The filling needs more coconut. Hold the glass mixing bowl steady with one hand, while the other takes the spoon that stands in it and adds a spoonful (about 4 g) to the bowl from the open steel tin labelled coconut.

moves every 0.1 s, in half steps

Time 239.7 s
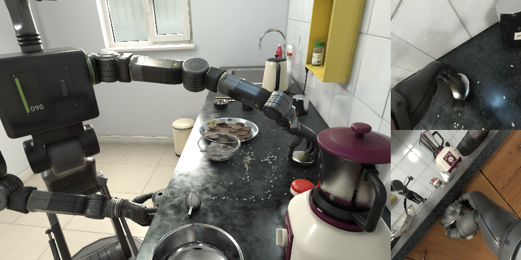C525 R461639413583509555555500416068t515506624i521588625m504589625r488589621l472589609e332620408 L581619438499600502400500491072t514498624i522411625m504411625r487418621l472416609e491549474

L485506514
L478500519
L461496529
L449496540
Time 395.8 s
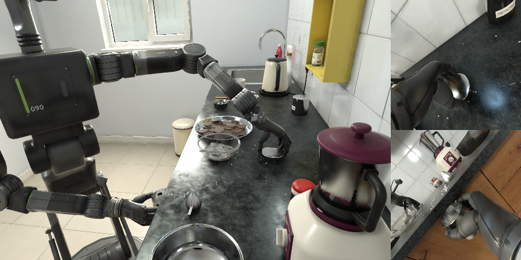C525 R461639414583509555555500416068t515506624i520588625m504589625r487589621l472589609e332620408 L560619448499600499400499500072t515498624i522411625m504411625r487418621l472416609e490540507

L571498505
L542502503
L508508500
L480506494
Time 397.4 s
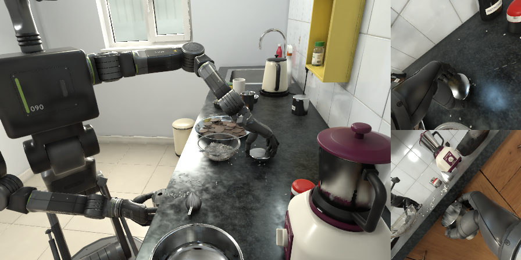C525 R461639414583509555555500416068t515506624i520588625m504589625r487589621l472589609e332620408 L547619447499600500400499499072t515498624i522411625m504411625r487418621l472416609e488540512

L521498577
L518498574500500498500
L515498560499500496500
L507498533
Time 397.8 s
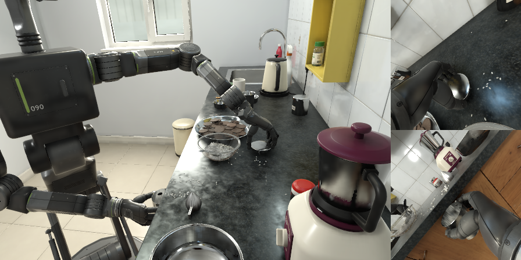C525 R461639414583509555555500416068t515506624i520588625m504589625r487589621l472589609e332620408 L551619461501600499400501500072t515498624i522411625m504411625r487418621l472416609e484541522

L503496512502500500500
L500496498
hold
hold
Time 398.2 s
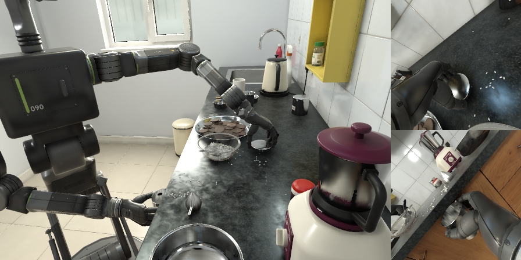C525 R461639414583509555555500416068t515506624i520588625m504589625r487589621l472589609e332620408 L551619463501600500400501500072t515498624i522411625m504411625r487418621l472416609e483541523

hold
hold
hold
hold
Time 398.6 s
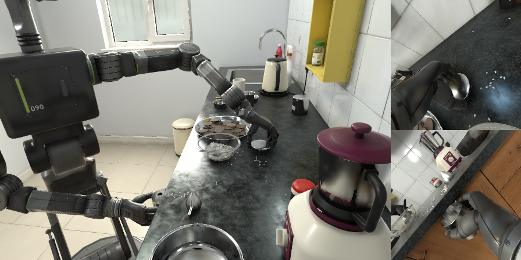C525 R461639414583509555555500416068t515506624i520588625m504589625r487589621l472589609e332620408 L551619463501600500400501500072t515498624i522411625m504411625r487418621l472416609e483541523

L498498517498496498500
L498500537498494498500
L500500555498494500500
L499498562496496501500
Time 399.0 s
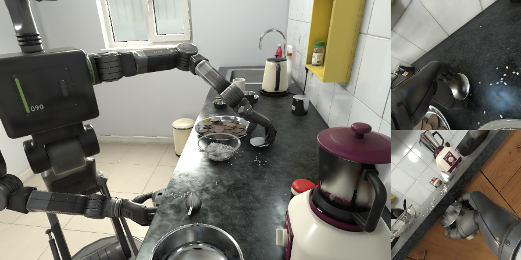C525 R461639414583509555555500416068t515506624i520588625m504589625r487589621l472589609e332620408 L552619471502600499400501496072t515498624i522411625m504411625r487418621l472416609e481541528

L498496558
L498498546496498501500
Rt501522499i501489500m500494499r500496501 L499504523498500500500
L498508502
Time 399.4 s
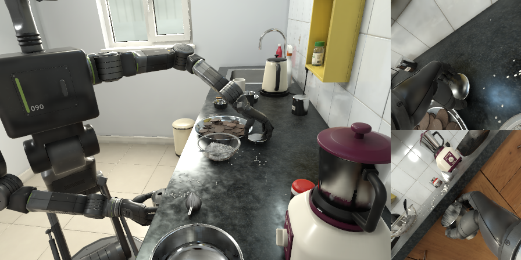C525 R461638414583509555555500416068t515506624i521588625m504589625r487589622l472589609e332620408 L551620480501600496400501495072t515498624i522411625m504411625r487418621l472416609e476542535

L498506480
L497502466
L495500448
L492498434
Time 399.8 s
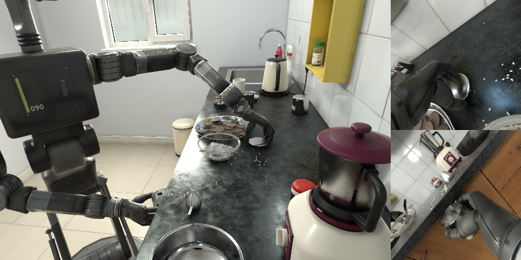C525 R461639414583509555555500416068t515506624i521588625m504589625r487589622l472589609e332620408 L551621472501600496400501495072t515498624i522411625m504411625r487418621l472416609e479542531

L490496426
L490496426
L492498426e529492446
L492498428e526492443
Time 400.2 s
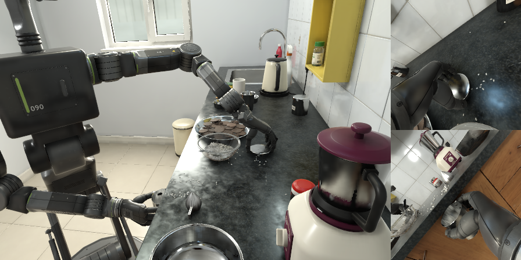C525 R461639414583509555555500416068t515506624i521588625m504589625r487589622l472589609e332620408 L549621456501600497400501495072t515498624i522411625m504411625r487418621l472416609e485541520

L493496442e519492455
L493496461
L495490485
L495486505
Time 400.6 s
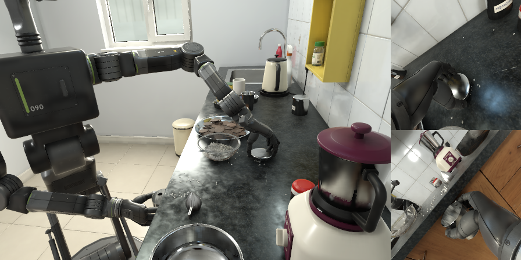C525 R461639414583509555555500416068t515506624i521588625m504589625r487589622l472589609e332620408 L549620450501600497400501495072t515498624i522411625m504411625r487418621l472416609e488540514

L495488526
L497494542
L496498556
L493498561500498500500
